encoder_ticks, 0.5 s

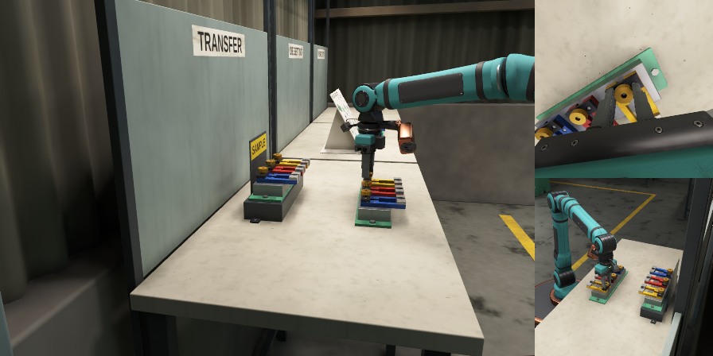R joints 55 3 97 0 80 165, 421 -508 78, 0 1 -100, -63 -77 0, 26. Base. Camera 869 699 406, -11 -96 -26, -99 12 -2
2671,2078,3152,2051,2963,3920,26,0,0,2048

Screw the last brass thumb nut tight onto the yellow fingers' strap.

2671,2080,3149,2048,2968,3147,37,0,0,2048
